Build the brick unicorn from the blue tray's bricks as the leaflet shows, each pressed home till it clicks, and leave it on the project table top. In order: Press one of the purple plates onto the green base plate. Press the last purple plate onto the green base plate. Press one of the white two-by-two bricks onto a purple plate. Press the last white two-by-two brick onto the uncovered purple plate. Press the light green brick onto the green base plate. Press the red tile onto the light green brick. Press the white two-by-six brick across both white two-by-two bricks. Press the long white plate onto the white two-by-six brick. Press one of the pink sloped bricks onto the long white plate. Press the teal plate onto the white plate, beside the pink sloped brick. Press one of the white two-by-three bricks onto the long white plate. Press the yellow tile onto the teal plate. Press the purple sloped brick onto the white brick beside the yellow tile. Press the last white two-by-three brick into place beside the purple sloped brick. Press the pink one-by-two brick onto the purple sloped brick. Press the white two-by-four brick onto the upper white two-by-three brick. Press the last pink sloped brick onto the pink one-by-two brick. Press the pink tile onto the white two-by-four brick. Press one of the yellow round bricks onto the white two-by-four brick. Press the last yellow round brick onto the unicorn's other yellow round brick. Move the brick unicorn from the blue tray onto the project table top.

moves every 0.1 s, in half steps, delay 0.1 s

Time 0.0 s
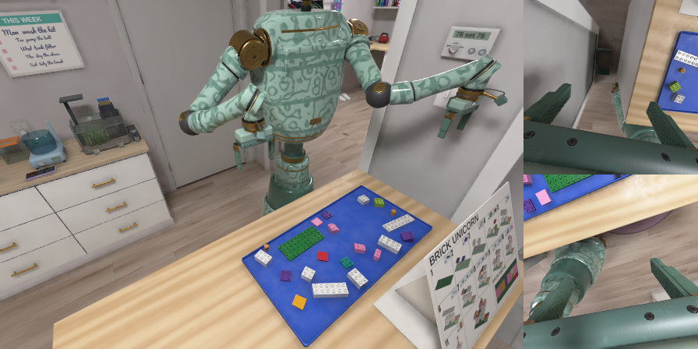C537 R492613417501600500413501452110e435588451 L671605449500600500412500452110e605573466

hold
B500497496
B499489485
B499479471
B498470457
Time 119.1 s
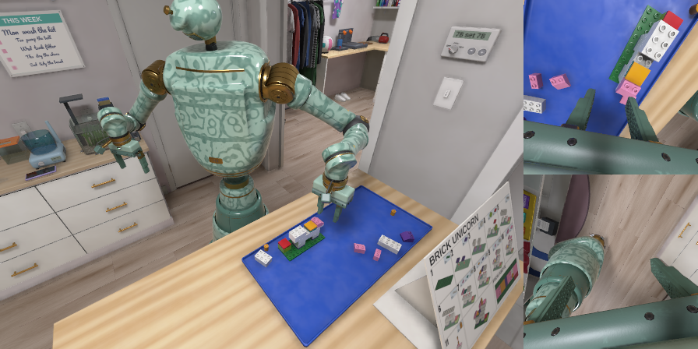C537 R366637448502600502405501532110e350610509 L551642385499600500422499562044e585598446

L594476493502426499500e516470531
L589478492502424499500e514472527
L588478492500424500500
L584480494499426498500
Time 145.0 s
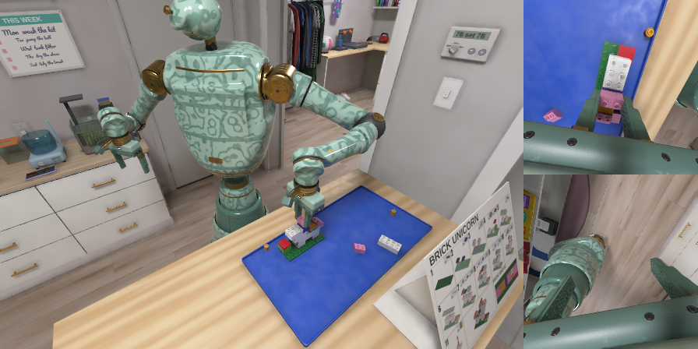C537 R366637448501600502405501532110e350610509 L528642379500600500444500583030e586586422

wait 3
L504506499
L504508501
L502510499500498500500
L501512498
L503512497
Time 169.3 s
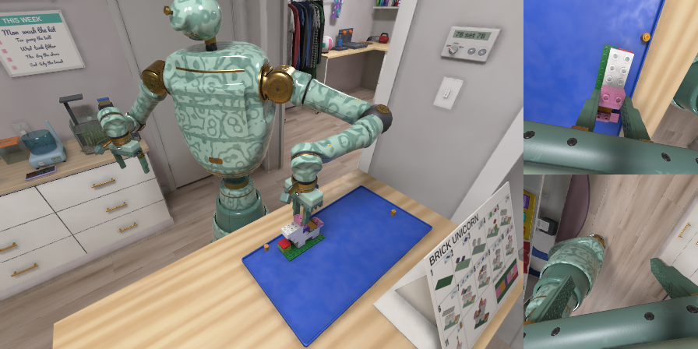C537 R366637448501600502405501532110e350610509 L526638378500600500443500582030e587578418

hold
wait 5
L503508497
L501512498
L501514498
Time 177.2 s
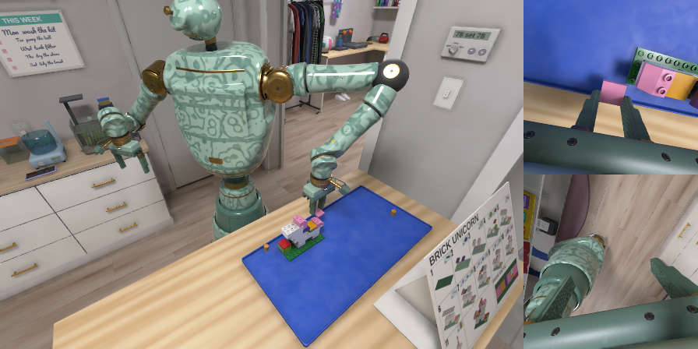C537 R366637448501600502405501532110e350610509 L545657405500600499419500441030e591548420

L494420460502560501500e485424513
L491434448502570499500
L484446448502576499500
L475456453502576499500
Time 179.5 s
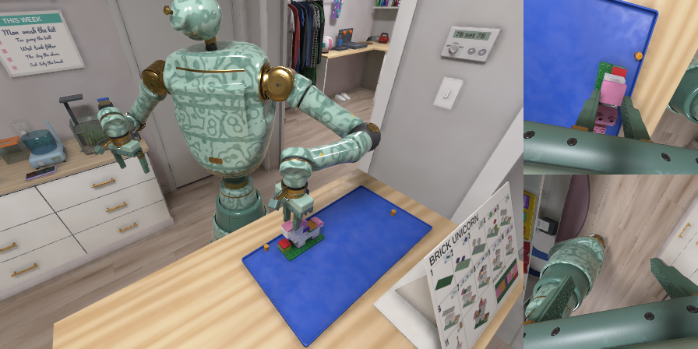C537 R366637448501600502405501532110e350610509 L518638373498600500443499582030e580590413

L501516498
L501518498
L503514495
L503510497
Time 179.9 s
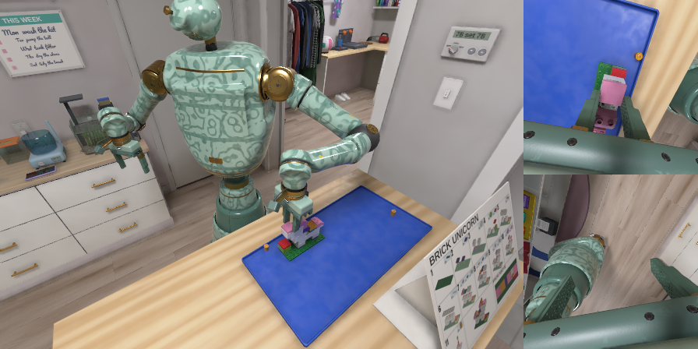C537 R366637448501600502405501532110e350610509 L518640373498600501443499582030e579592413

hold
hold
L506514498
L508518500
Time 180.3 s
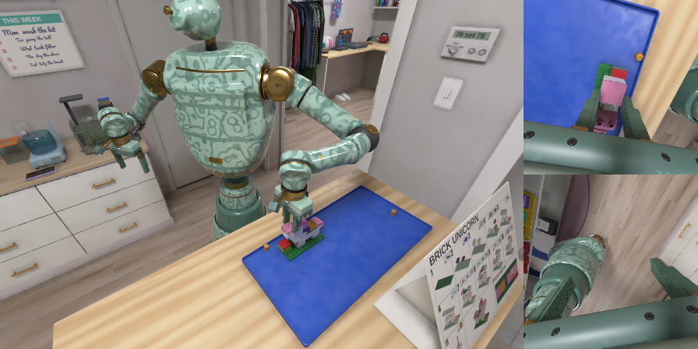C537 R365637448501600502405501532110e350610509 L518640373498600500443499582030e579592413

L508516500501500498500
hold
hold
L506510498
L503508497502500499511
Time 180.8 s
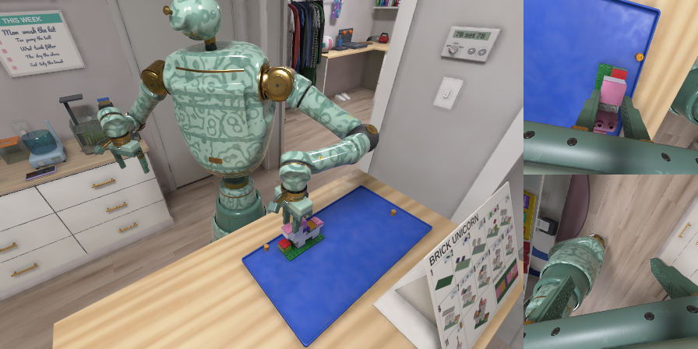C537 R365637448502600502405501532110e350610509 L518641373498600500443499582030e579592413

L503506497
hold
hold
L501502498
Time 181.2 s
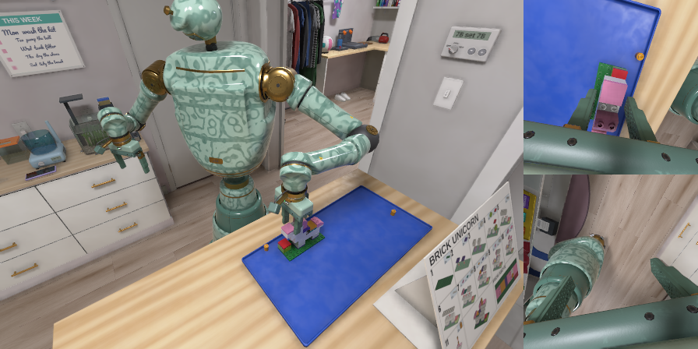C537 R366637448501600502405501532110e350610509 L518641373498600501443499582041e579592413

L503488497e498496492
L499472496
L474462497
L448466499500500500486
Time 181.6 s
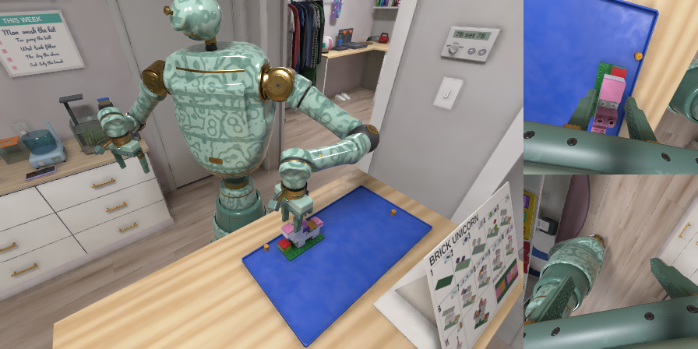C537 R366637448501600502405501532110e350610509 L518638373499600500443499582041e579591412

L433508499
L431556500
L448586499502498499500e436574496
L464600498499498498500
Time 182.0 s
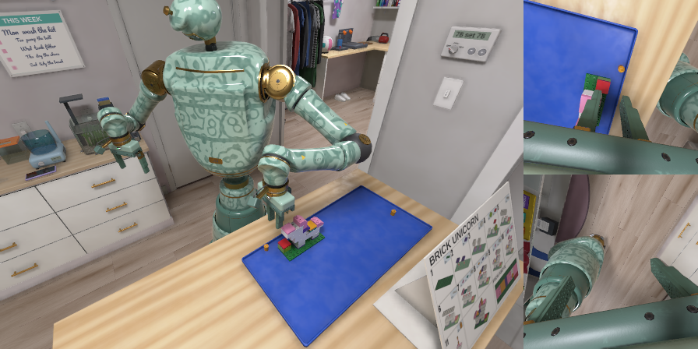C537 R365637448501600502405501532110e350610509 L504638373499600500443499582027e570597405

L480598498
L491584497
L497562497
L501540498
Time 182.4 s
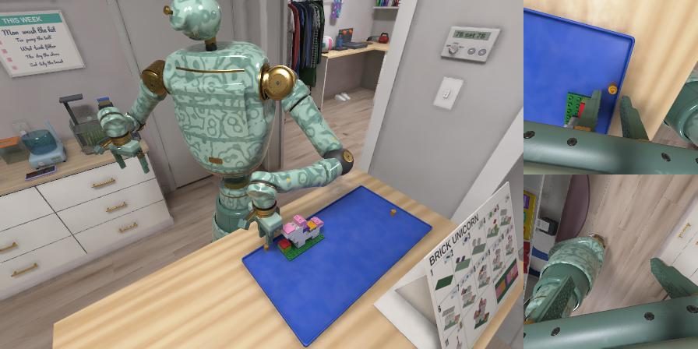C537 R365637448501600502405501532110e350610509 L498657373500600500443500582027e561610409

L503520497
hold
hold
L500518500e490512509
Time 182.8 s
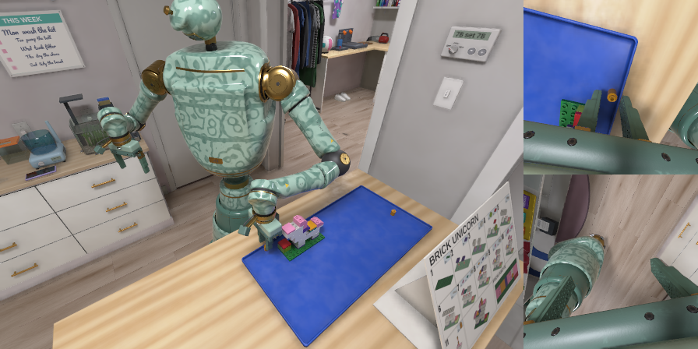C537 R366637448501600502405501532110e350610509 L498662373500600500443500582027e560612411

L499528504e488518514
L501528502
L501524498
hold
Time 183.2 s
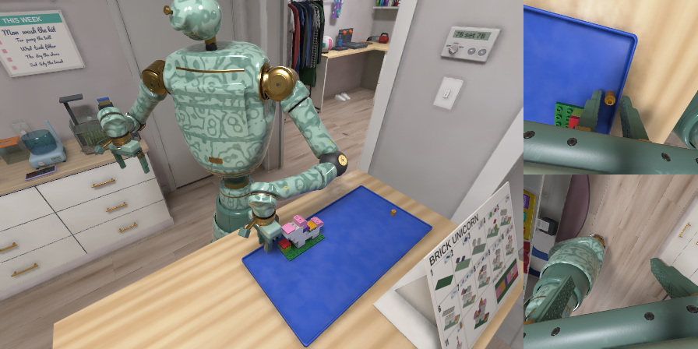C537 R366637448501600502405501532110e350610509 L498666374500600500443500582027e559614413

hold
hold
L503506497500500500472
hold
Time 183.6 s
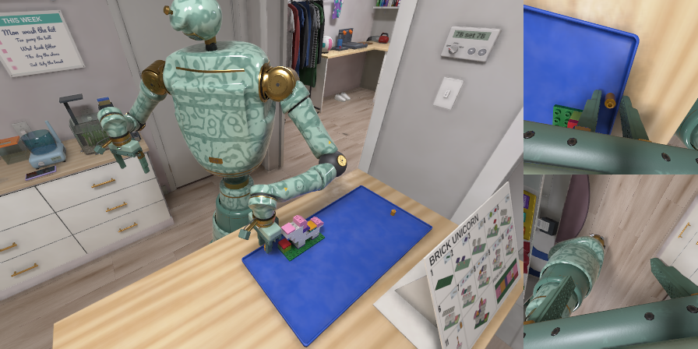C537 R366637448501600502405501532110e350610509 L498667374500600500443500582027e559615414

hold
L501504498
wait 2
L501490498
L501470498
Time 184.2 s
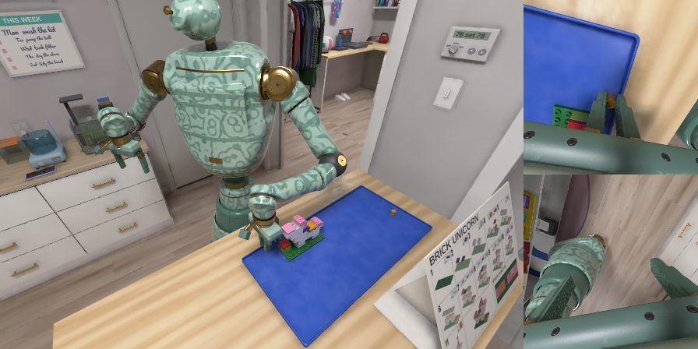C537 R366637448501600502405501532110e350610509 L498667374500600500443500582014e559615414

L506442498
L512418498
L518406499
L525406499e528438460
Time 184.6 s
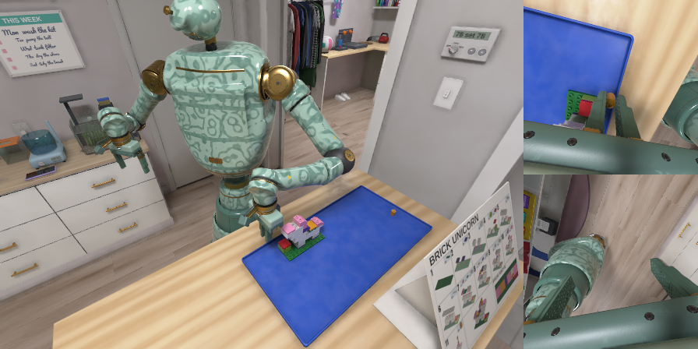C537 R365637448501600502405501532110e350610509 L499651374500600499443501582014e563609409

L537410499502502501500e536432473
L552420499e546428486
L571442501
L582470502
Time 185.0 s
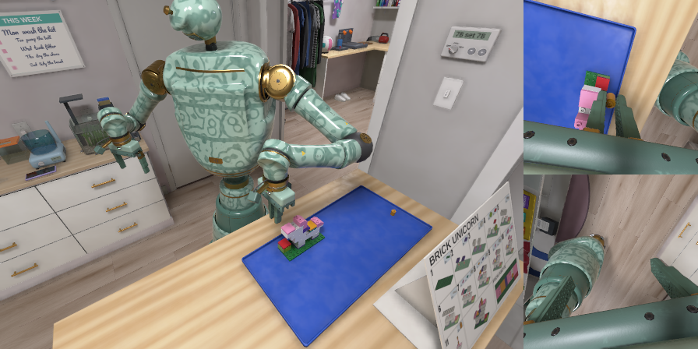C537 R366637448502600502405501532110e350610509 L508632374499600499444500583014e572595405

L559510501
L527540498
L507540496
L503524495e492516502
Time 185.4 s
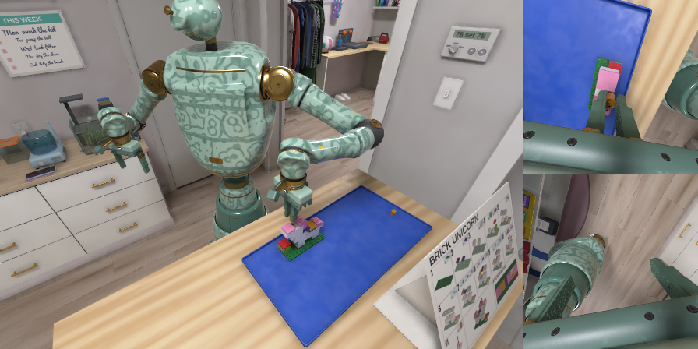C537 R366637448501600502405501532110e350610509 L518635375499600500443499582014e581587412

hold
hold
hold
hold
L506506498
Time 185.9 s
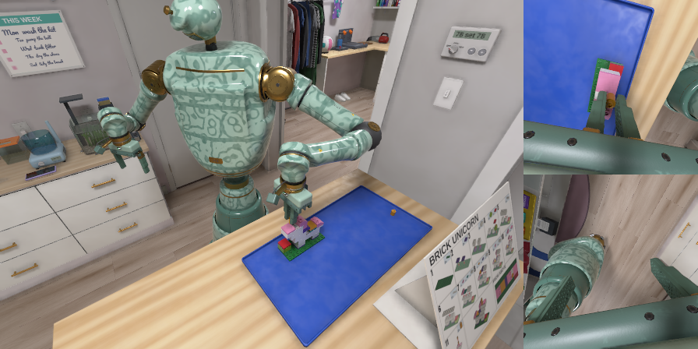C537 R365637448501600502405501532110e350610509 L518636375499600500443500582014e580590413

L509506502
L509506502
L506508500
L503510497
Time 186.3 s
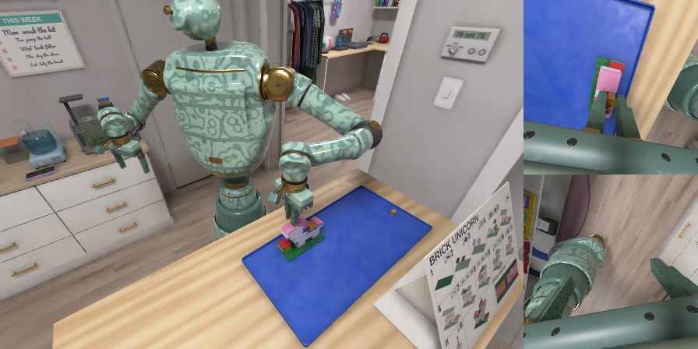C537 R366637448501600502405501532110e350610509 L519636376499600500443500582014e581589414

L503512497
L503512497
L504514499
L503518497
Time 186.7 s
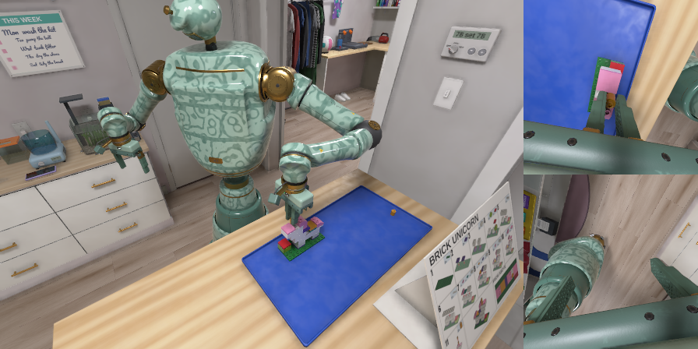C537 R365637448501600502405501532110e350610509 L519637376499600500443500582014e581589414

L503520497
hold
L504520499
hold
hold
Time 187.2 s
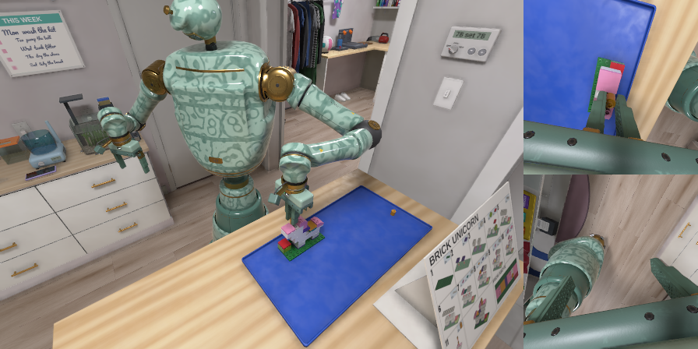C537 R365637448501600502405501532110e350610509 L519637376499600499443500582014e581589414

L504510499
L504500499
L504498499
hold
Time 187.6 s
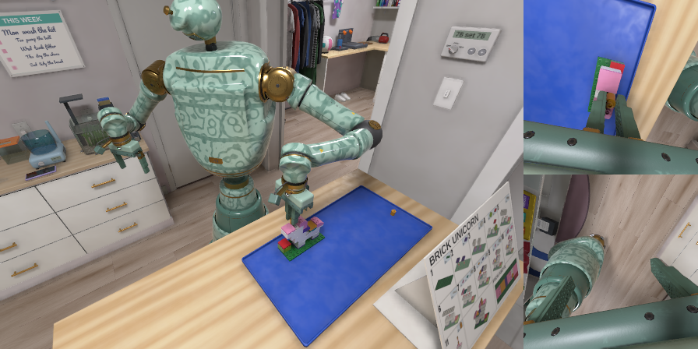C537 R366637448501600502405501532110e350610509 L519637376499600500443500582014e581589414

hold
hold
hold
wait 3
L503508495
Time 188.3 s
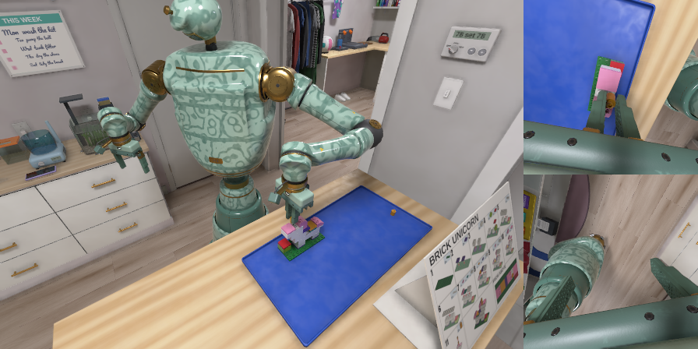C537 R365637448501600502405501532110e350610509 L519636376499600500443500582014e581588414

L503512495
L501514498
L501514498
L504516499
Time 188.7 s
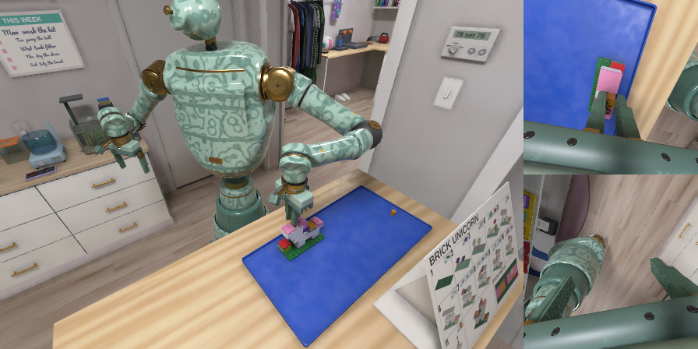C537 R365637448501600502405501532110e350610509 L519637375500600500443500582014e581589414

L504518499
L504520499
hold
hold
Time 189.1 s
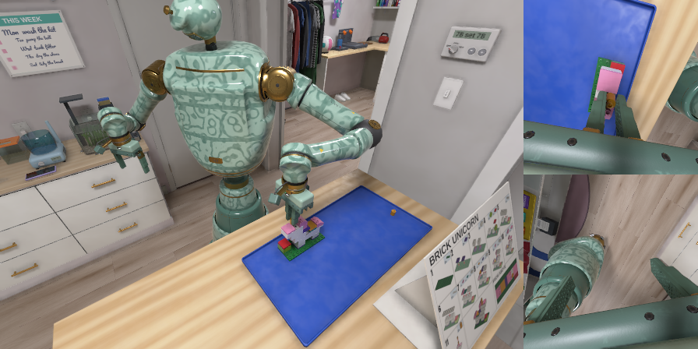C537 R365637448501600502405501532110e350610509 L519637375499600499443500582014e581589414

L501508498
L501500498
L501498498
hold
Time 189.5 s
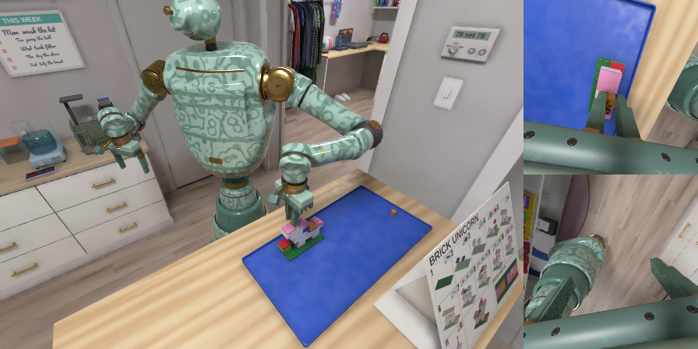C537 R366637448501600502405501532110e350610509 L519637375499600500443499582014e581589414

L504502499
hold
hold
hold
hold
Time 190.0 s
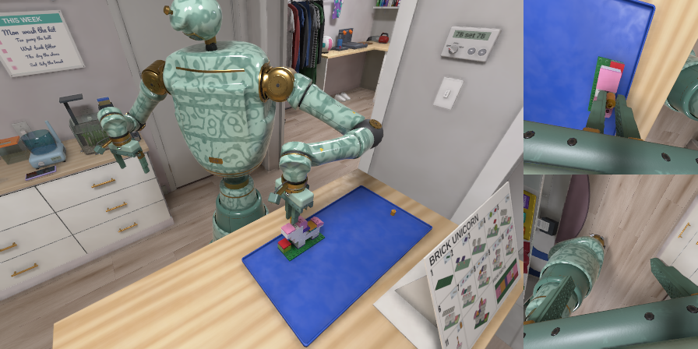C537 R366637448501600502405501532110e350610509 L519636376499600500443499582014e581588413

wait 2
L503510497
L503514497
L503514497e494512500
L503514497
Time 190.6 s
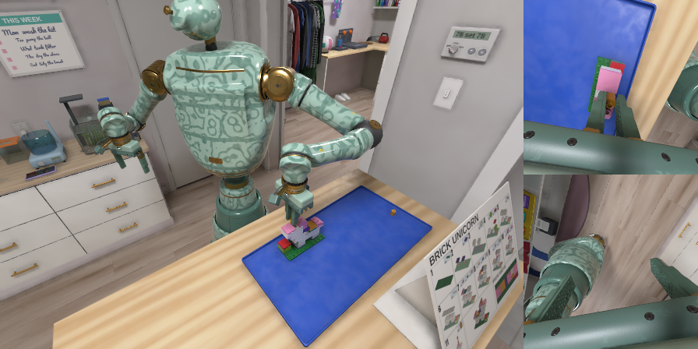C537 R365637448501600502405501532110e350610509 L519637376499600500443500582014e581589414

L503516497
L503520497
hold
hold
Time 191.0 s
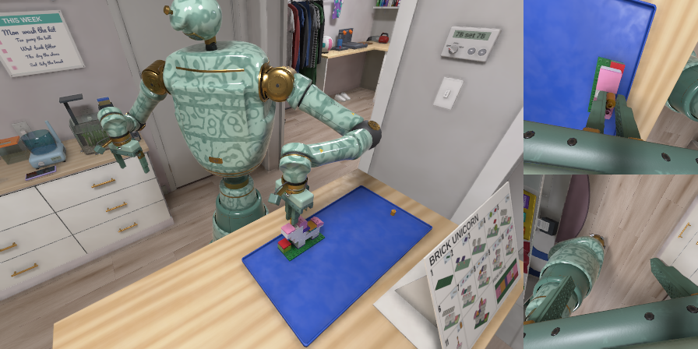C537 R365637448501600502405501532110e350610509 L519637376499600500443500582014e581590414

L503510497
L503500497
L503498497
hold
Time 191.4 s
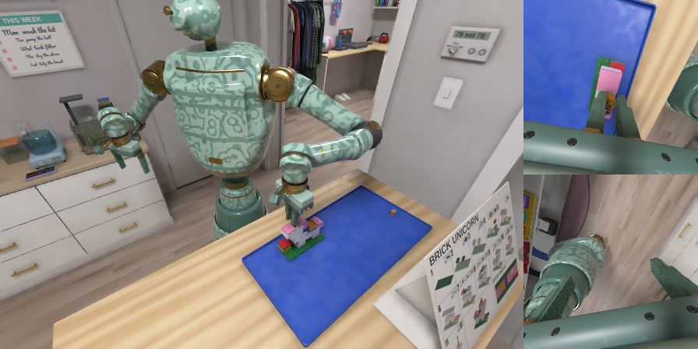C537 R366637448501600502405501532110e350610509 L519637375499600500443499582014e581589414

hold
hold
hold
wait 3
L503506497
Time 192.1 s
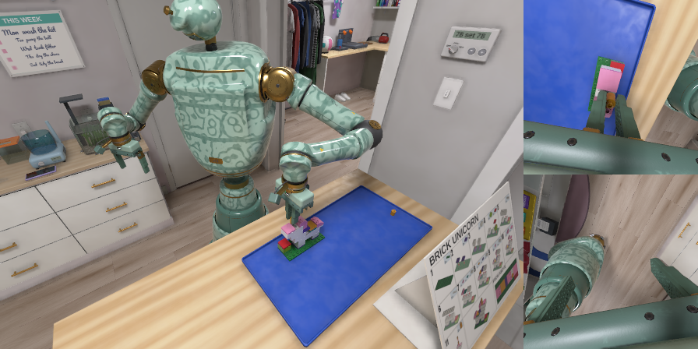C537 R365637448501600502405501532110e350610509 L519636376499600500443500582014e581589414

L504508499
L504512499
L503514497
L503514497
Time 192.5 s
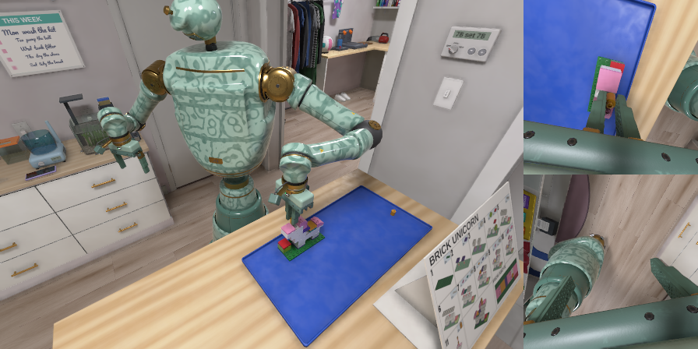C537 R365637448501600502405501532110e350610509 L519637376499600500443500582014e581589414

L503512497
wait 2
L504518499
L506520498
L506522498
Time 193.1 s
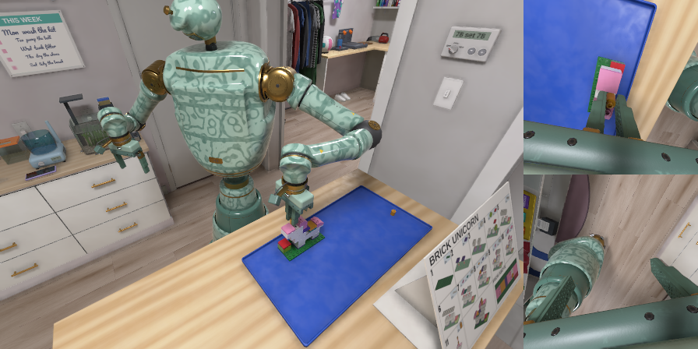C537 R365637448501600502405501532110e350610509 L519638376499600500443500582014e581589414

hold
hold
hold
L504510499
L503508497502500499511
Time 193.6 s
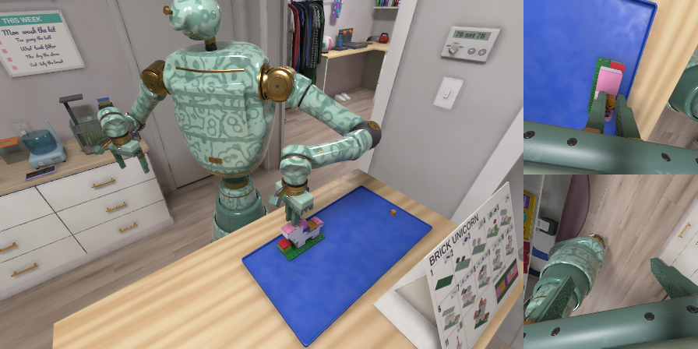C537 R365637448502600502405501532110e350610509 L519639376499600500443500582014e581590415

hold
L501506498500500500500
hold
L503500497
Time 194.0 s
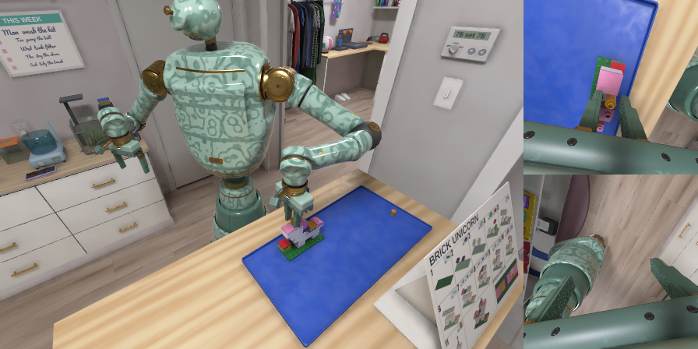C537 R366637448501600502405501532110e350610509 L519639376499600500443499582025e581590414

L503488497
L508472500
L532460509e527444506
L557456516500500500503
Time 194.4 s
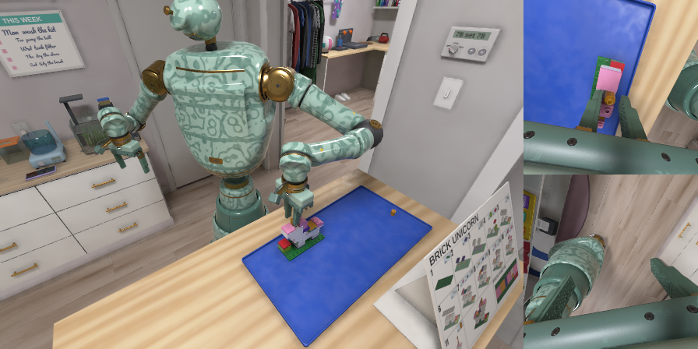C537 R366637448501600502405501532110e350610509 L519636376500600500443500582025e582587414

L557476516e543384525
L537498512502502501500e523354499
L530506508
L535504506500500500500e484332488
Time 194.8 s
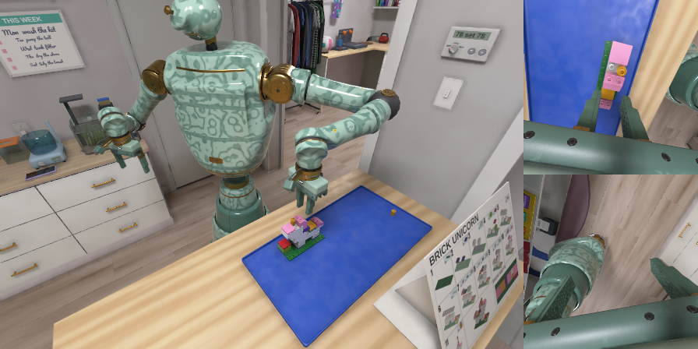C537 R366637448501600502405501532110e350610509 L529629380499600500443499582028e590563417

L538504507e485392505
L540504507
L558514514
L587524524
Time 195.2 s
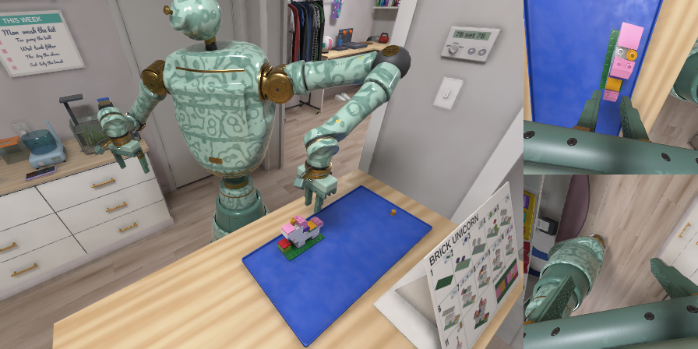C537 R365637448501600502405501532110e350610509 L536630382499600500443500582028e588538417

L601530530
L605532531
L605532531
L605532529
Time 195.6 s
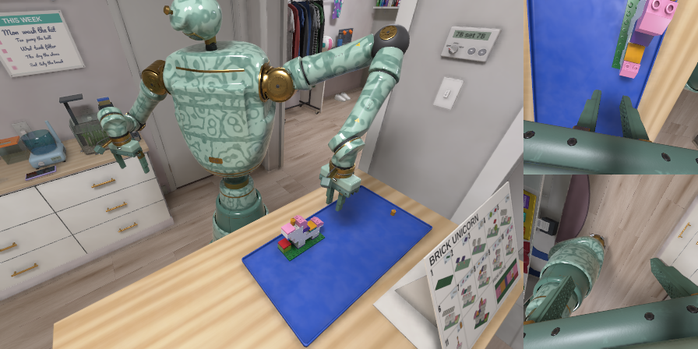C537 R365637448502600502405501532110e350610509 L556635389499600500443499582028e587528425

L605532529
L607532530501500498500
L607532530
L605532531
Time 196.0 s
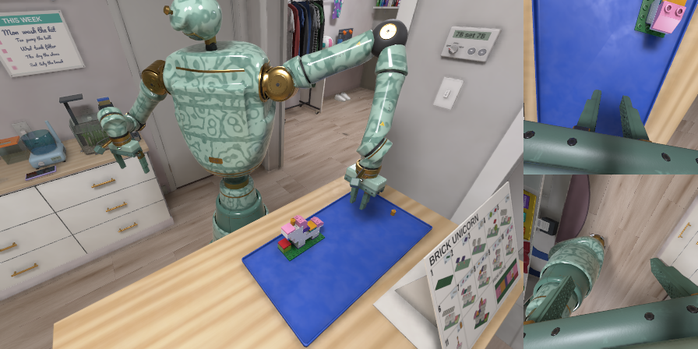C537 R365637448502600502405501532110e350610509 L578642396499600500443499582028e588526430

L605532531
L605532531
L606532533
L606534533
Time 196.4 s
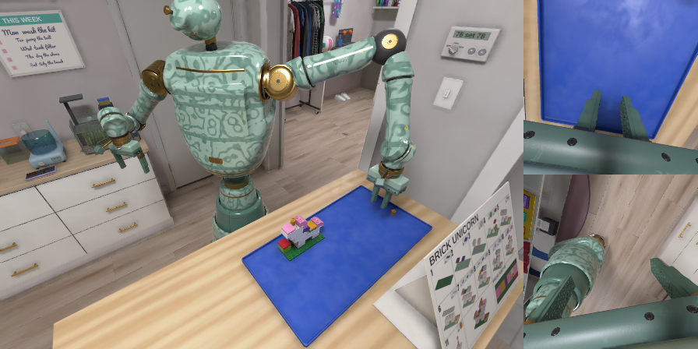C537 R366637448502600502405501532110e350610509 L600649404499600500443499582028e591533436

L590542527
L568552519
L543550512
L520540504501498498500
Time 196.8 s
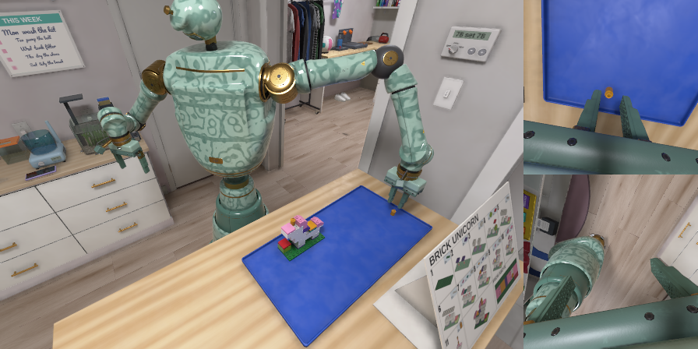C537 R366637448502600502405501532110e350610509 L618657410499600500443500582028e595544439

L509526502
hold
L504506499500500500500
hold
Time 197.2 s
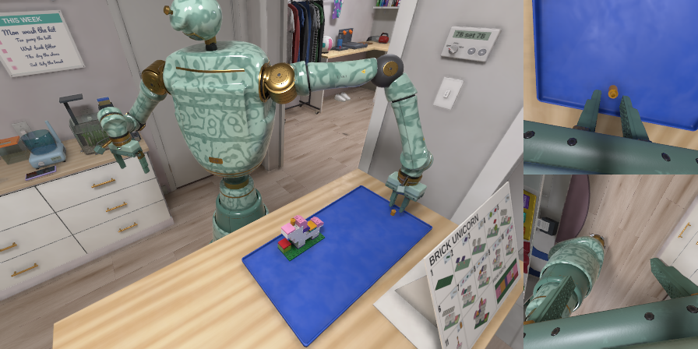C537 R365637448501600502405501532110e350610509 L620662411500600500443500582028e595548437

hold
L504512499
L502520501
L502528501
L503534503
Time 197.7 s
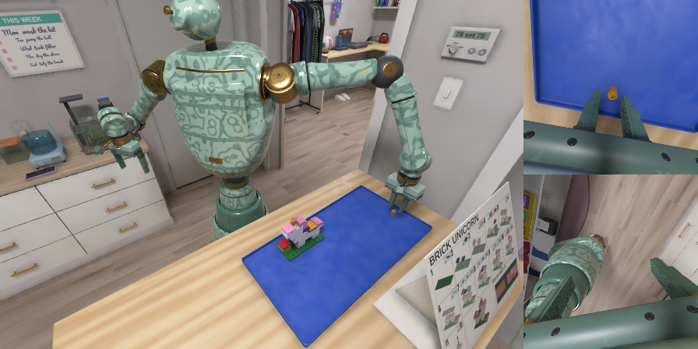C537 R365637448501600502405501532110e350610509 L620663411500600500443500582028e595549436

L504530501
L504522499
L506512500
L506508500
